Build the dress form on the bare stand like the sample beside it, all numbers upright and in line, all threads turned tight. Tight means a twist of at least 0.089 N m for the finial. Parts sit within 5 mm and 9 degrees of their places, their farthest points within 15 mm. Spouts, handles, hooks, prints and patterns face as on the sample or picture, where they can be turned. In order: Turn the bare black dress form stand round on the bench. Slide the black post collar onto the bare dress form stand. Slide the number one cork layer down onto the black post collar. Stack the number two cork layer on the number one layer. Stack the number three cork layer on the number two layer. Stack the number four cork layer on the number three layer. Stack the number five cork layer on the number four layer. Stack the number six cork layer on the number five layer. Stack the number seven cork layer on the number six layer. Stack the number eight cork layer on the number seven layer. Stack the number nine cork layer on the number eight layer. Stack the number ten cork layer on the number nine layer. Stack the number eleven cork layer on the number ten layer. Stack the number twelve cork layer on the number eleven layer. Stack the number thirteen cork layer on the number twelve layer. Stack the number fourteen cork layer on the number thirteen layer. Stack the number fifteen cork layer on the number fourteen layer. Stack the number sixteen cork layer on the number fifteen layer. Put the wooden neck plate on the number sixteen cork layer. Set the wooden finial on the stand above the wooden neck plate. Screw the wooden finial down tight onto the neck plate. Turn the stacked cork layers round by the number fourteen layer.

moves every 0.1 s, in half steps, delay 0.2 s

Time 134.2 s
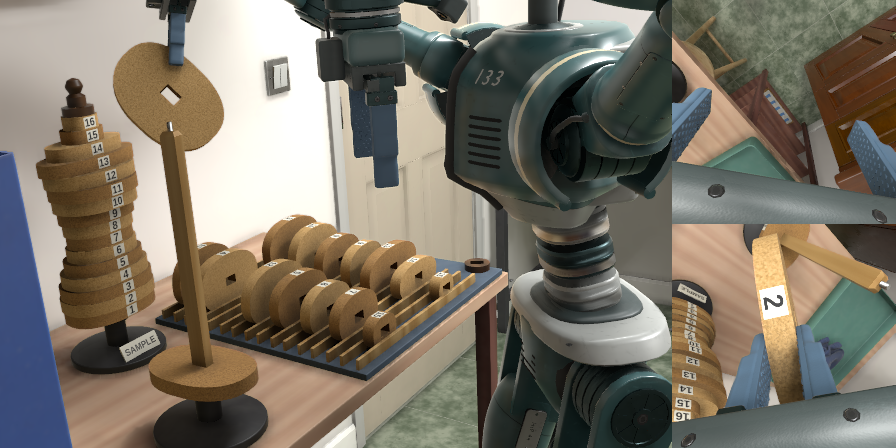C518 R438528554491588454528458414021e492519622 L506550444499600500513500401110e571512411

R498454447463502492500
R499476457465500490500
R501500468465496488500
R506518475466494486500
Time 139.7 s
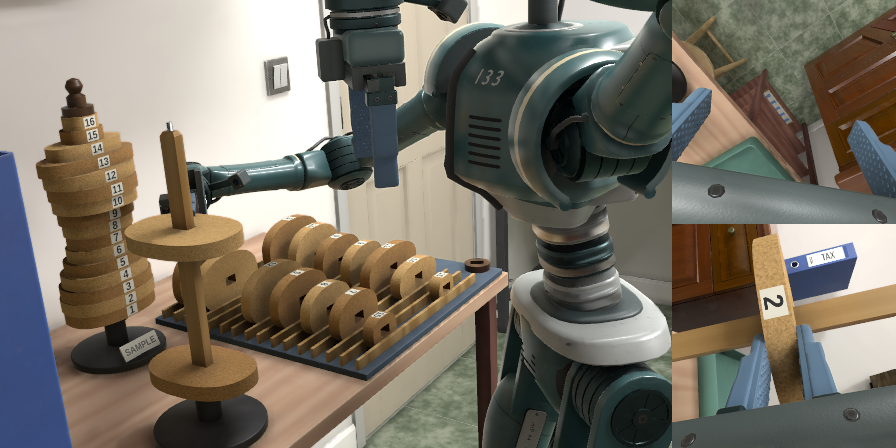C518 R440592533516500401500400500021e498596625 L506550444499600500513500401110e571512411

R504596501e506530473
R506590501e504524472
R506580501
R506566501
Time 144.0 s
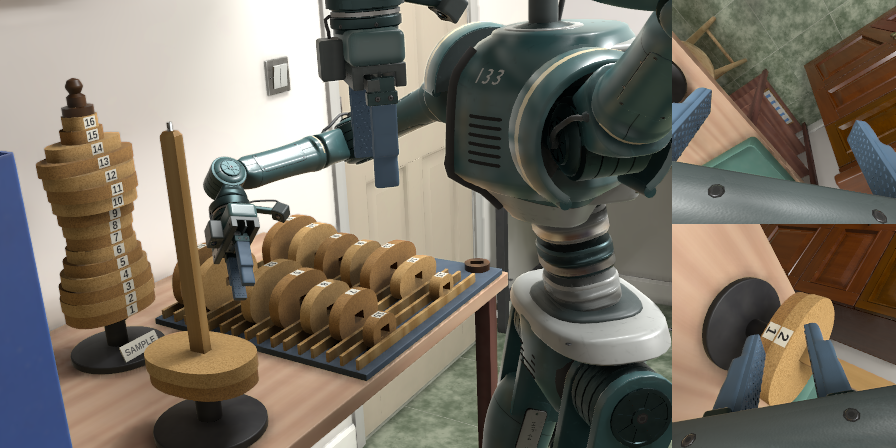C518 R455622551516566426548429448033e503584641 L506550444499600500513500401110e571512411

R526496502504478488500
R530494505501480480500
R530492505500480474500
R530490505498482471500
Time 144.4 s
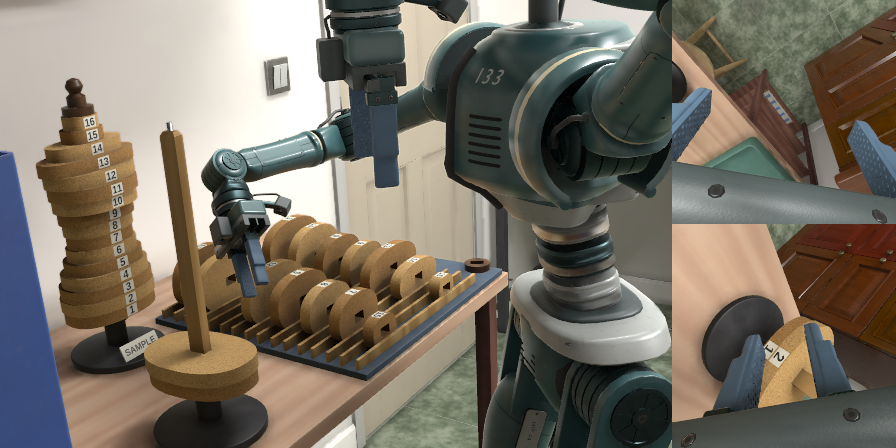C518 R461621552530569434554431452033e500584638 L506550444499600500513500401110e571512411

R523492506498484473500
R519494505499488478500
R514496502500492486500
R508498501499494492500
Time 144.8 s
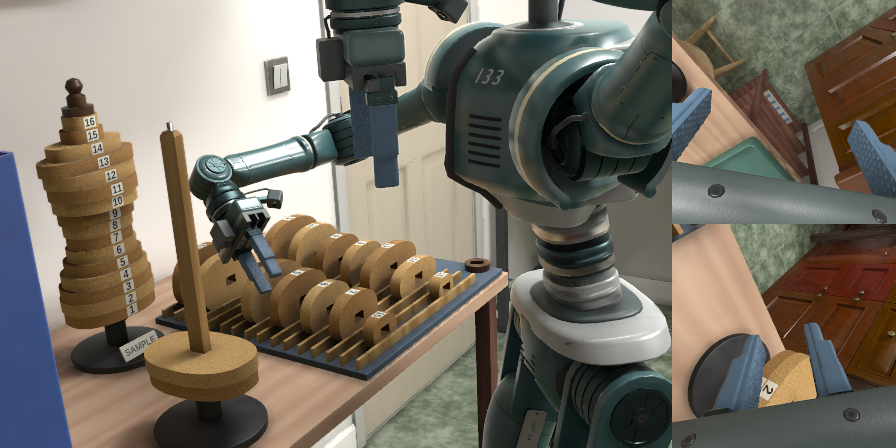C518 R466620553550561439546421458033e497585634 L506550444499600500513500401110e571512411

hold
hold
R500500500
hold
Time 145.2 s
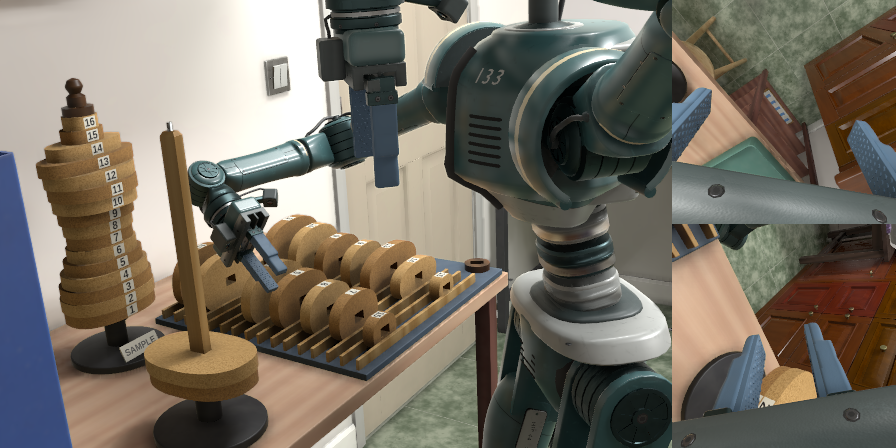C518 R467619553554559440544420460033e497585633 L506550444499600500513500401110e571512411

B500500499
B503501490
B508502474
B513503455
B517504442
B519504435
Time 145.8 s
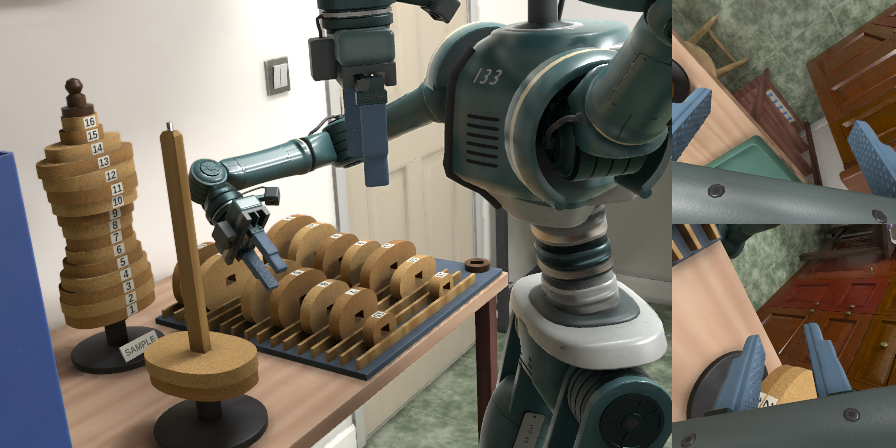C518 R466619559549559436541420457033e501585637 L497550448499600500506500400110e560512410

B519504436
B516504444
B512503458
B507502476
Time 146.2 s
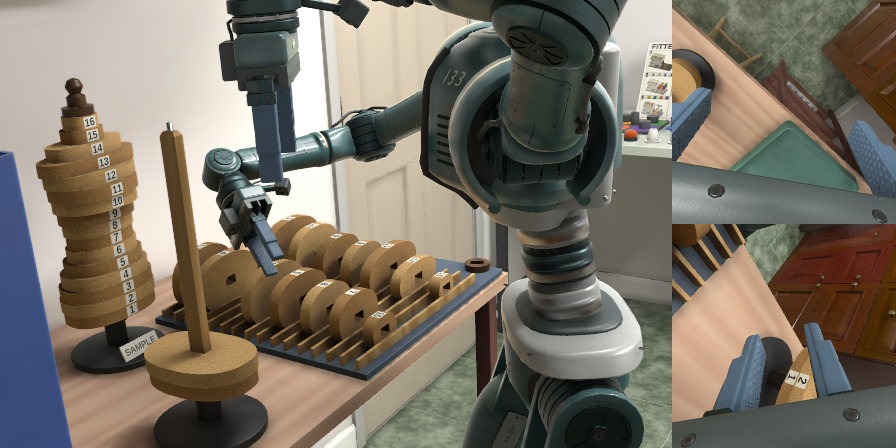C518 R464619574539559429534420451033e513585646 L477550459500600500490500401110e531512412

hold
hold
hold
hold
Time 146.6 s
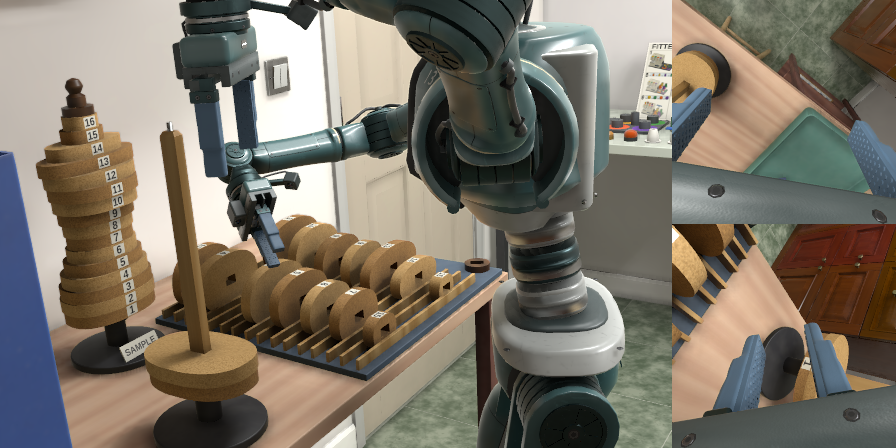C518 R465619579534559427530420449033e516585648 L470550464500600500484500401110e524512413

hold
R499500504502498500500
R498500512506496501500
R497500522512494504500
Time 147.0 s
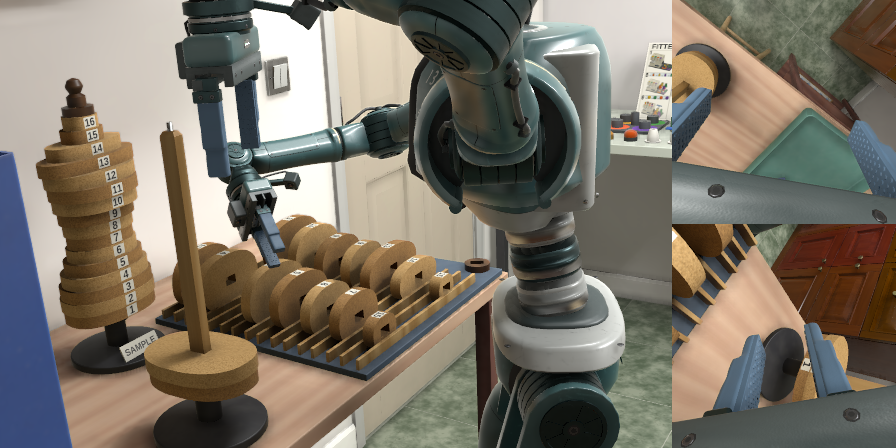C518 R465619579534559427531420449033e516585648 L471550464499600500484500401110e524512413

R495500532515490504500
R493500545523484506500
R489500555527482506500
R488500561531480507500
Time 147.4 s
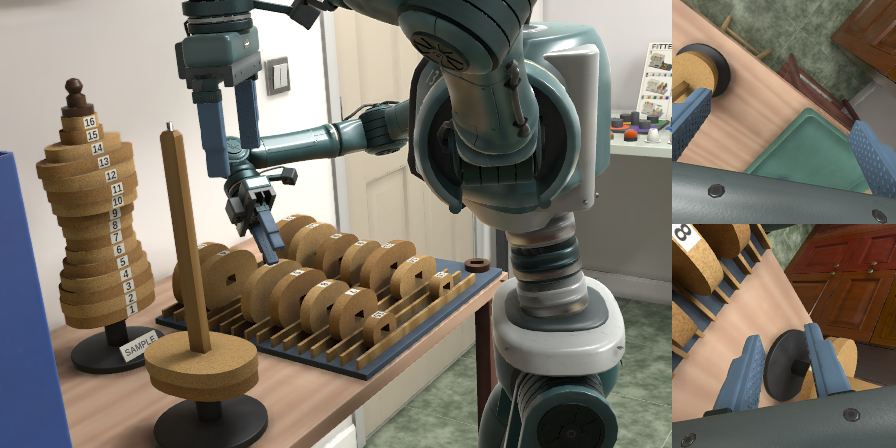C518 R464619584536566435536425444033e514582648 L471550464499600500484500401110e524512413

R488500565533480507500
R487502569533480507500
R489504571533480509500e486468502
R490508577533480507500e491458507
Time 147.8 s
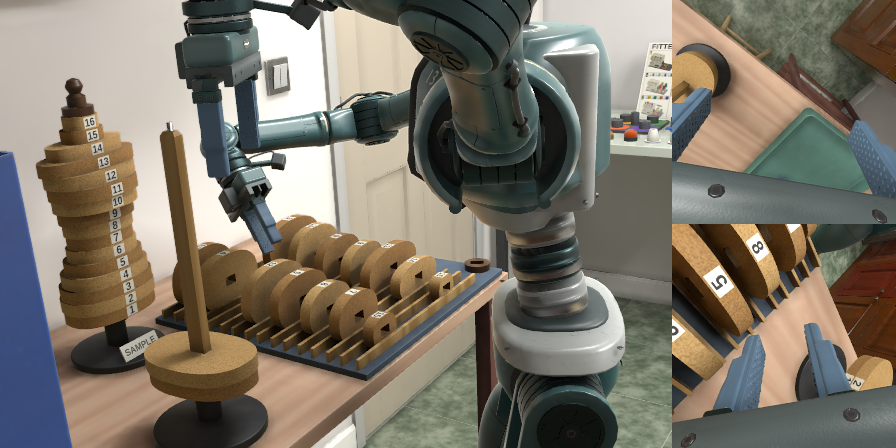C518 R461620599540583460550444434033e510577647 L471550464499600500484500401110e524512413

R489510585533480507500e495460507
R489514595533482507500e501472508
R488518601535484508500e507480509
R490518604535484508500
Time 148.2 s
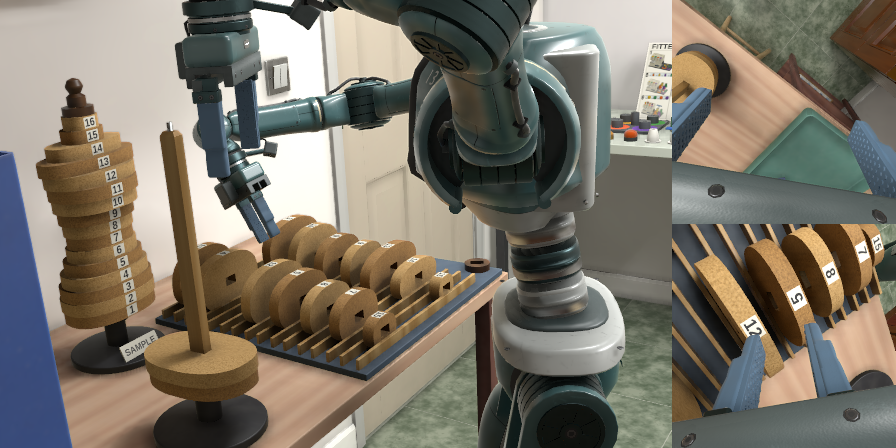C518 R458621614539591483561461431033e509569648 L471550464499600500484500401110e524512413

R490516604535484508500
R493510596534484503500
R494502588533484497500
R496490578533484493500
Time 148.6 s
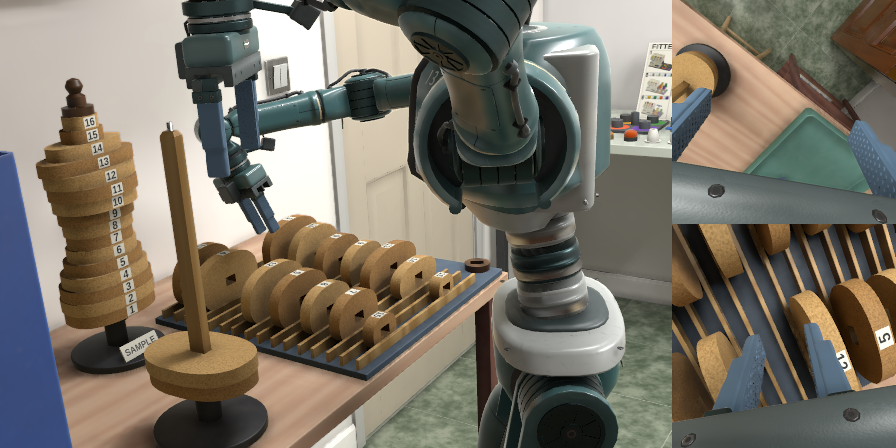C518 R456625635534594510570482431033e510567650 L471550464499600500484500401110e524512413

R499484569532484489500
R503486555528486488500
R507496548526488488500
R508506538524488492500
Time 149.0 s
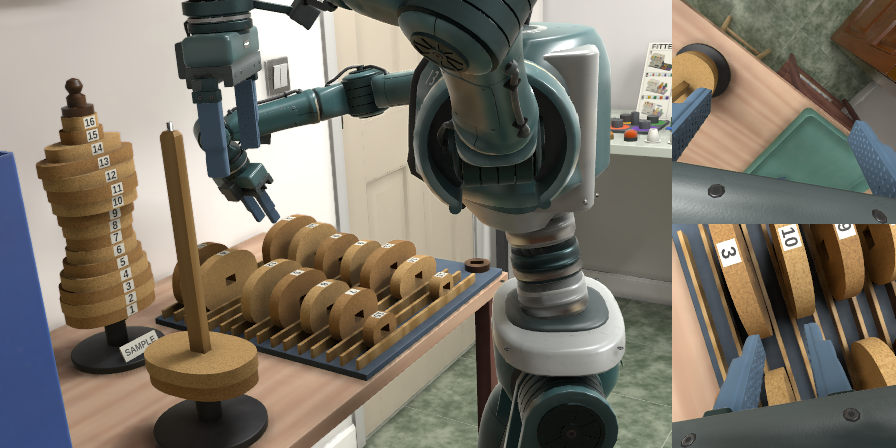C518 R455623651536586535577494436033e508565649 L471550464499600500484500401110e524512413

R509514530519490495500
R507516519512494498500
R506516511506496499500
hold
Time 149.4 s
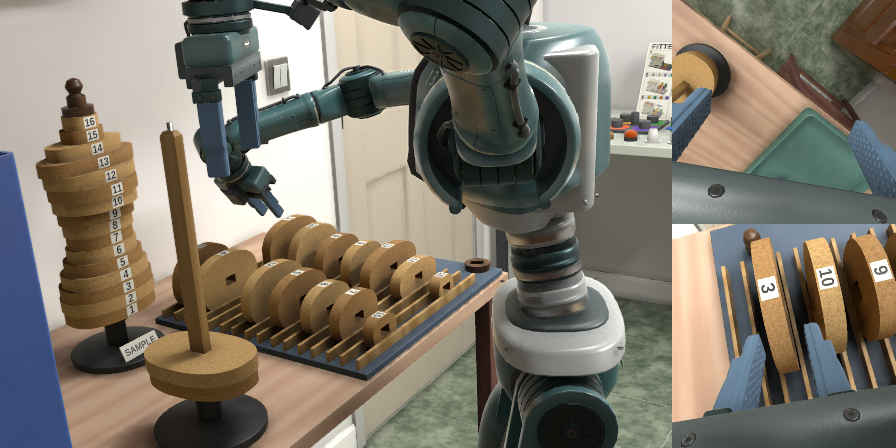C518 R457625659537578551581499442033e508566648 L471550464499600500484500401110e524512413

hold
R500500500
hold
R500502502
R501506504502500500500
R503510509
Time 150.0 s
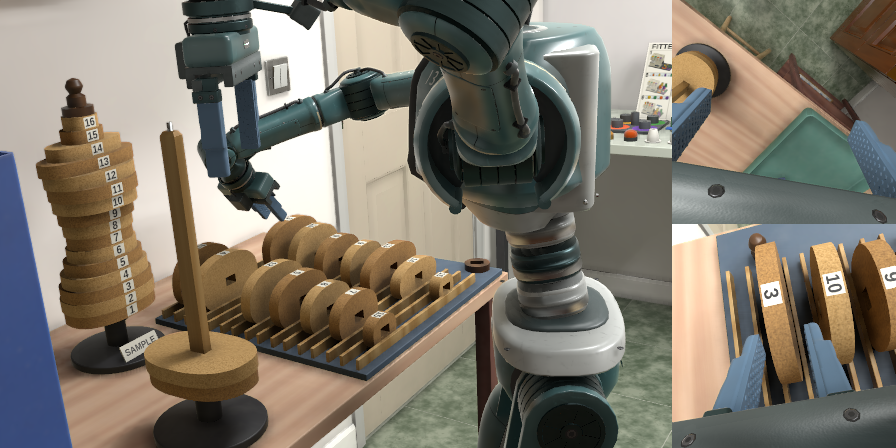C518 R457626660537577552582500443033e508566649 L471550464499600500484500401110e524512413

R504520515
R507530521
R511536522e500510500
R511536518e500508500
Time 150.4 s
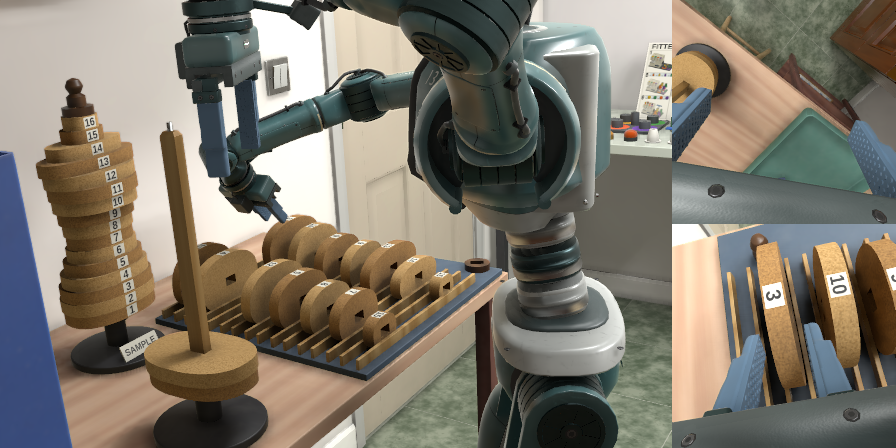C518 R458630662537577553582500443033e509568649 L471550464499600500484500401110e524512413

R508528511500500500500
R505520507
R501508504
hold
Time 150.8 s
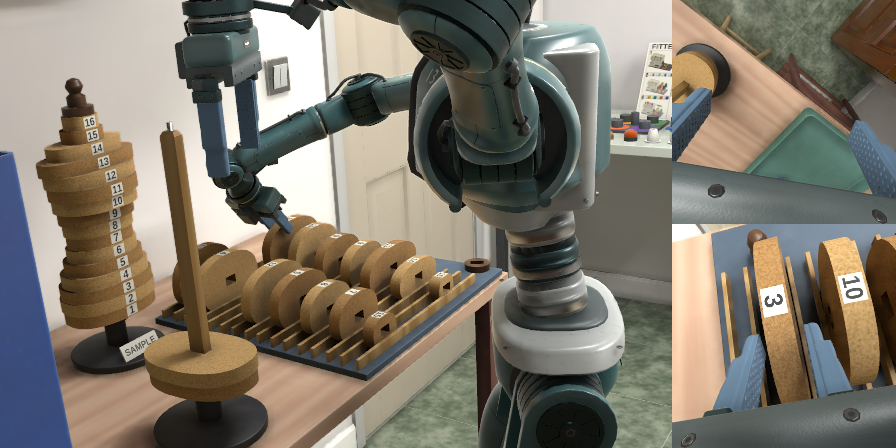C518 R459636665537576553582500442033e509570649 L471550464499600500484500401110e524512413

hold
hold
R500500500500500500467
hold
hold
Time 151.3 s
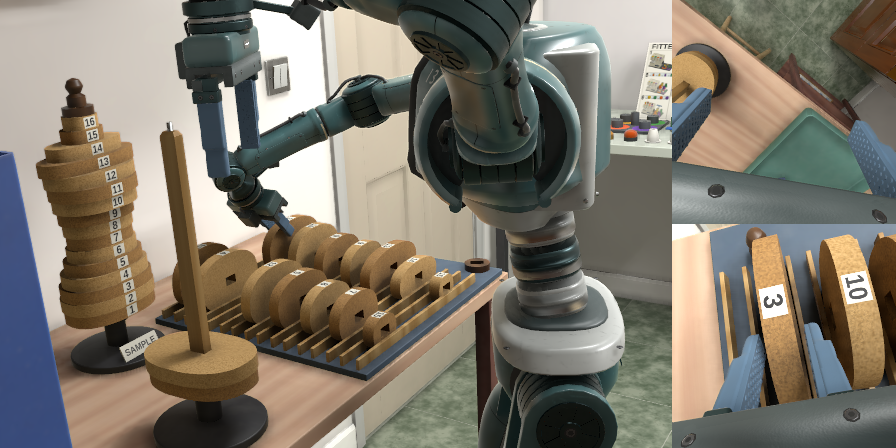C518 R459637666537576553582500443033e509570649 L471550464499600500484500401110e524512413

hold
hold
hold
R500494500
R500486500
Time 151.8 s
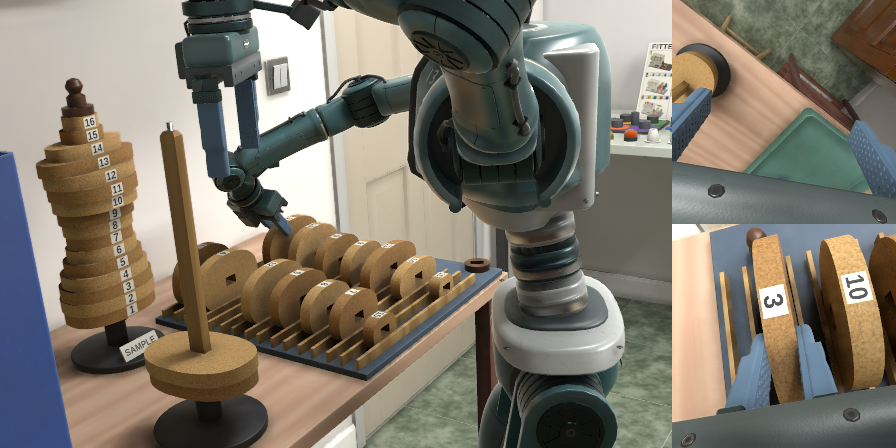C518 R459637666537576553582500443021e509570649 L471550464499600500484500401110e524512413

R498470498
R496452497498500502500
R493436493495502503500
R490426488491506507500
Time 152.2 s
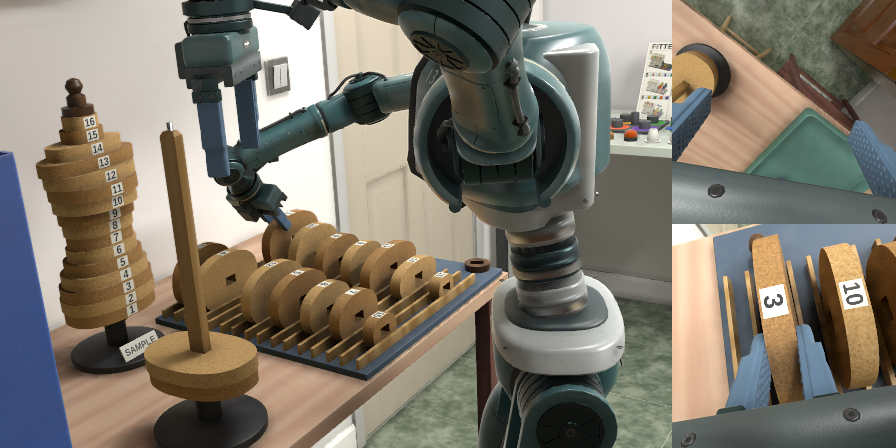C518 R459629665536577552582500443021e510567650 L471550464499600500484500401110e524512413

R481428479484508510500
R472436471477510515500
R467446466473512518500
R465452464471512520500
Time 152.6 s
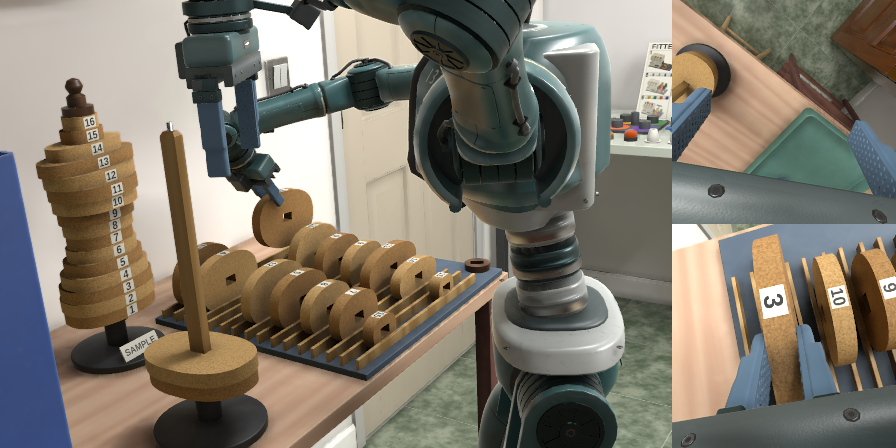C518 R455615660532586539578499438021e511561652 L471550464499600500484500401110e524512413

R464454462468514521500
R460454459468514521500
R460452461468514521500e492482497
R460452459470512522500e494484497
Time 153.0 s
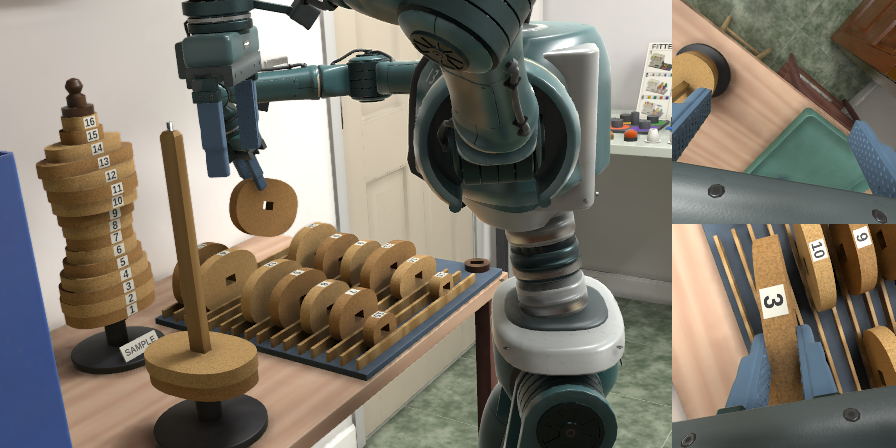C518 R448606653523596518573496432021e511558652 L471550464499600500484500401110e524512413

R460452459470514522500e498488498
R460452459468514521500e496488497
R464450456469514519500
R472446449468512513500
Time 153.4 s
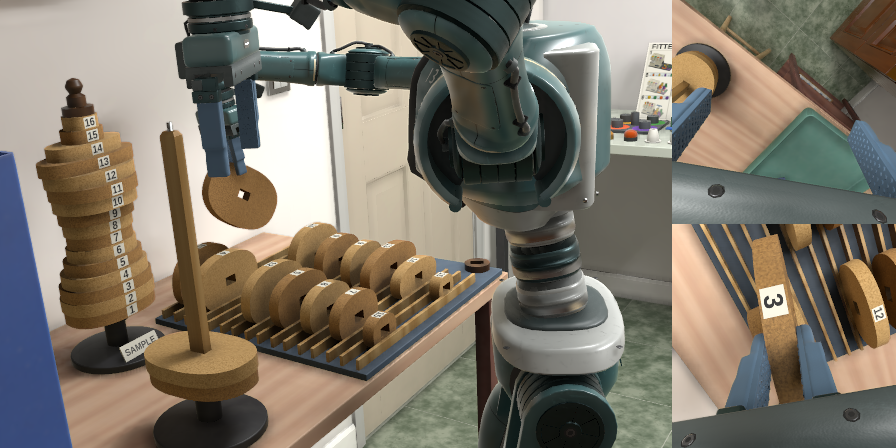C518 R440596645509599494567490427021e510555651 L471550464499600500484500401110e524512413

R484444437467512507500
R496442424468512499500
R508440414467510491500
R515436405466508486500
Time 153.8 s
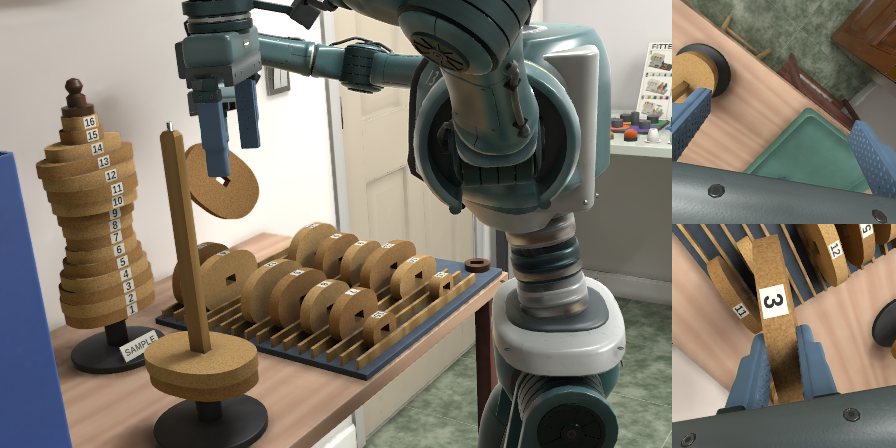C518 R437583630503595468561473425021e508554650 L471550464499600500484500401110e524512413

R520434402466508484500e491492493 Le498500500
R522434400466508484500e497482495
R522434400464508484500e495488495
R522434400464508482500e493498493
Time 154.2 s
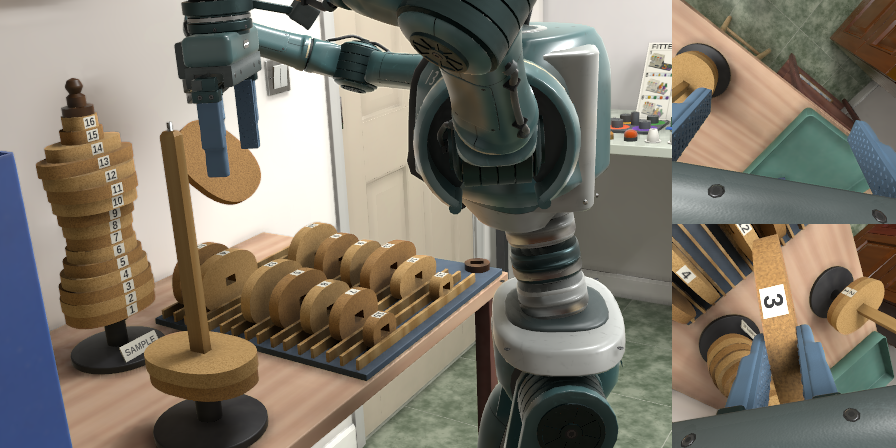C518 R442569609511583446552449432021e506552648 L471550464499600500484500401110e524512413

R520432400464510482500e495506493
R520430402464510484500e495504495
R520432402464510486500
R518432402464510486500
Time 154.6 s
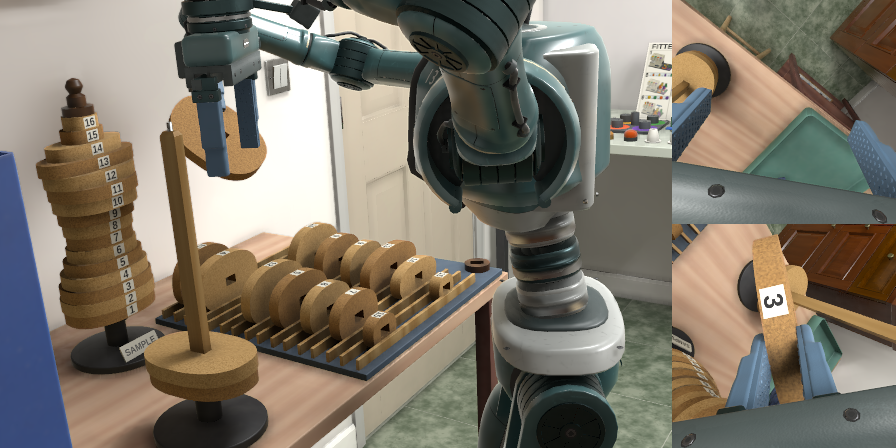C518 R447555589516565426540427444021e504552646 L471550464499600500484500401110e524512413

R518432402464510484500
R515434403464508484500
R507442402464508484500
R495456402466508484500
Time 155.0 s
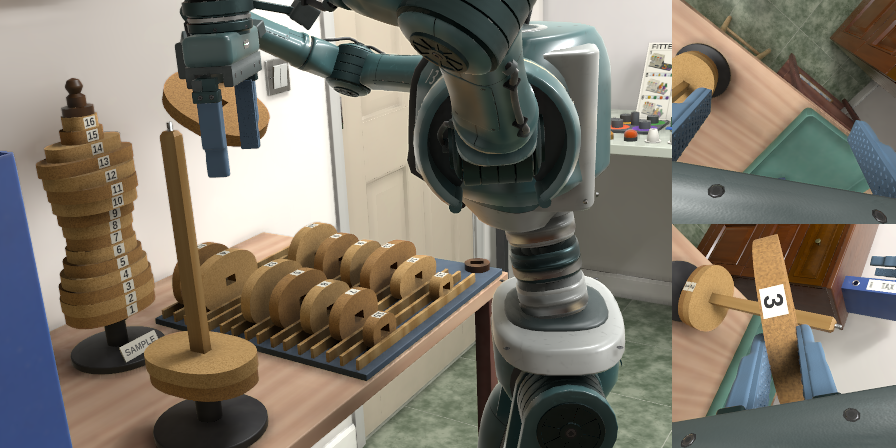C518 R451541568517543411528412463021e502555644 L471550464499600500484500401110e524512413

R483472402467508481500
R471486402469506479500
R462502407471504479500
R461514415473504481500
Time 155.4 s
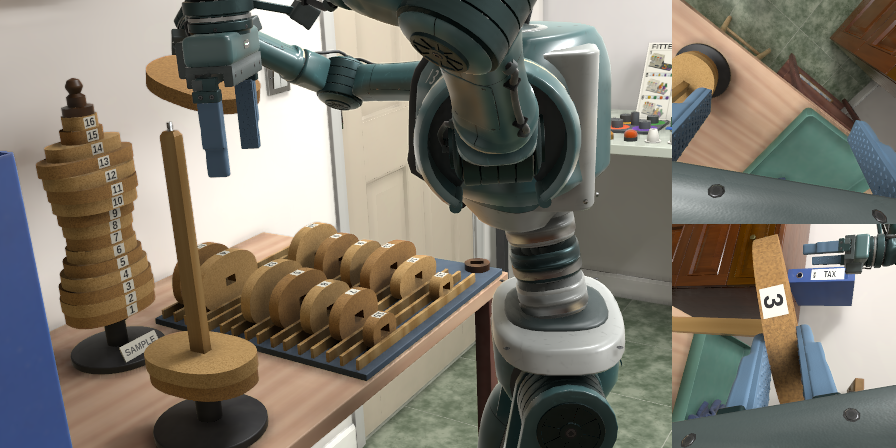C518 R448536551517522404515403481021e496561637 L471550464499600500484500401110e524512413

R465522430476504484500
R474524447482502487500e482550450
R483522467489502492500e490544462
R491520482493502495500
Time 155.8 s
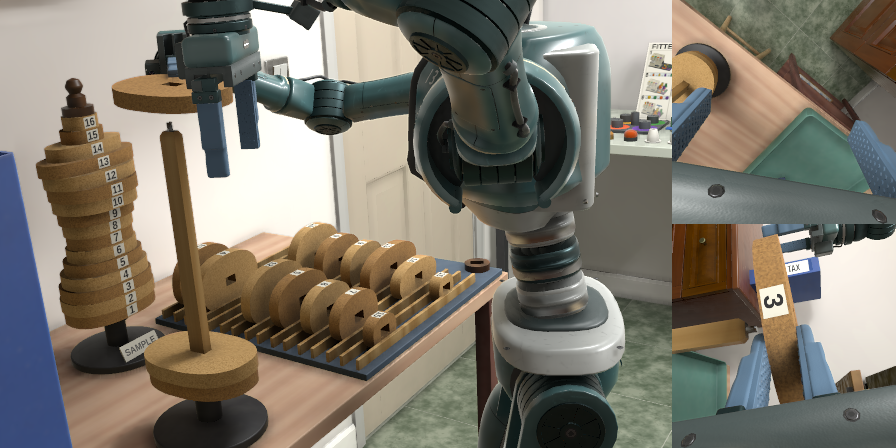C518 R441540535517503402502400497021e490570625 L471550464499600500484500401110e524512413

R495512493
hold
hold
hold
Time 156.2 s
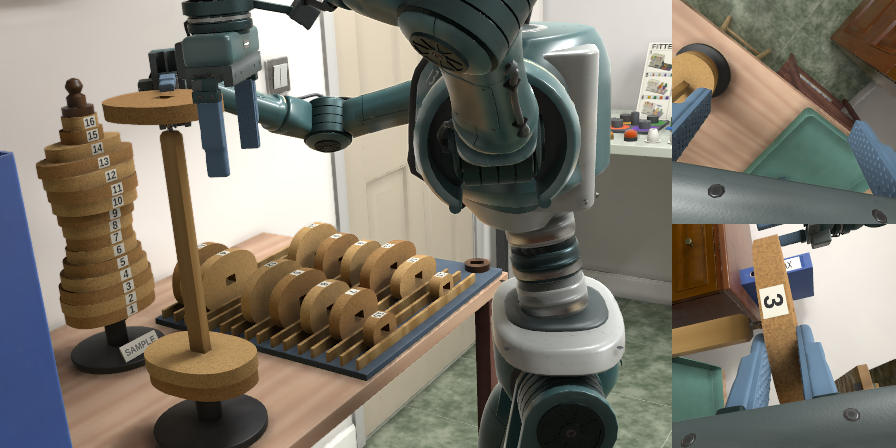C518 R440543533516500401500400500021e490574622 L471550464499600500484500401110e524512413

R502502500
R504506499
R504508499
R502510498
R502510498
R502512498
